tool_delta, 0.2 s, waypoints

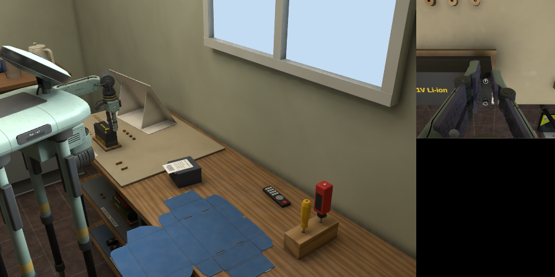R -491 858 1842, 0 100 0, 57 0 -82, 14. Base. Camera 980, -1 45 89, 100 3 0

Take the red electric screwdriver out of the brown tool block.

R503505488500500500509 B500500500
